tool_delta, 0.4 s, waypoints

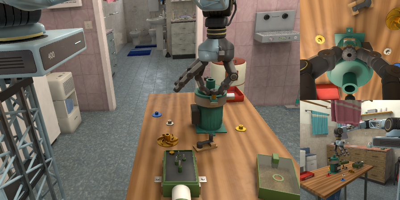R 201 299 757, -1 100 0, -99 -1 14, 23, tips 0 -26 175, 30 126 155, 0 21 178, -30 126 156. Base. Camera 488, -3 39 92, 100 7 0

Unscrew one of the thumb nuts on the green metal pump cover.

R500499499500500422484t500510497i500500500m500484495r500500500 B500500500
